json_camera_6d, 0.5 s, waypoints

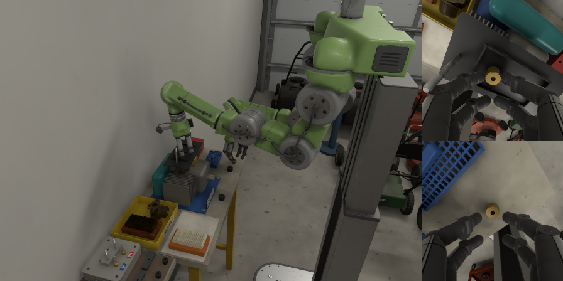R 119 80 1559, 8 92 39, 82 -29 49, 28, tips 19 -22 147, 18 22 147, -18 22 147, -18 -22 147. L -99 42 1281, 15 83 54, -23 -50 84, 22, tips 18 20 147, 18 -18 146, -18 -10 144, -18 10 144. Base. Camera 1771, 0 -86 -51
{"right": {"position": [0.119, 0.080, 1.559], "rotation": [-0.566, -0.282, 0.775, 0.820, -0.289, 0.494], "gripper": 0.028, "thumb": [0.019, -0.022, 0.147], "index": [0.018, 0.022, 0.147], "middle": [-0.018, 0.022, 0.147], "ring": [-0.018, -0.022, 0.147]}, "left": {"position": [-0.099, 0.042, 1.281], "rotation": [-0.963, 0.246, -0.114, -0.226, -0.500, 0.836], "gripper": 0.022, "thumb": [0.018, 0.020, 0.147], "index": [0.018, -0.018, 0.146], "middle": [-0.018, -0.010, 0.144], "ring": [-0.018, 0.010, 0.144]}, "base": [0.000, 0.000, 0.000]}

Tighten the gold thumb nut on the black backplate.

{"right": {"position": [0.119, 0.080, 1.559], "rotation": [-0.566, -0.282, 0.775, 0.820, -0.289, 0.494], "gripper": 0.028, "thumb": [0.019, -0.022, 0.147], "index": [0.018, 0.022, 0.147], "middle": [-0.018, 0.022, 0.147], "ring": [-0.018, -0.022, 0.147]}, "left": {"position": [-0.112, 0.029, 1.288], "rotation": [-0.207, 0.628, -0.750, -0.978, -0.108, 0.179], "gripper": 0.022, "thumb": [0.019, 0.019, 0.146], "index": [0.018, -0.019, 0.146], "middle": [-0.018, -0.019, 0.146], "ring": [-0.018, 0.019, 0.146]}, "base": [0.000, 0.000, 0.000]}
